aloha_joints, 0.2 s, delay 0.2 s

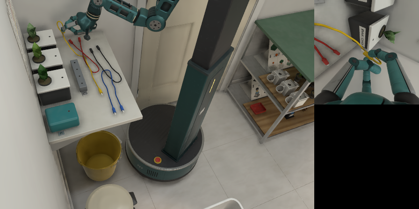R joints -34 12 101 10 -94 7, 494 309 126, 67 52 -53, 55 13 83, 18, tips 0 26 116, 12 7 150, -11 6 150. Torso joints 811. Base. Camera -451 998 1060, 30 -54 -79, -78 -61 12
[-0.591, 0.203, 1.761, 0.170, -1.644, 0.130, 0.12, 0.000, 0.026, 0.116, 0.012, 0.007, 0.150, -0.011, 0.006, 0.150, 0.811, 0.000, 0.000, 0.000]

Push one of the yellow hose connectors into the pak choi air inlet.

[-0.670, 0.396, 1.540, 0.022, -1.645, -0.029, 0.02, 0.000, 0.026, 0.116, -0.006, -0.003, 0.138, 0.007, -0.003, 0.138, 0.811, 0.000, 0.000, 0.000]
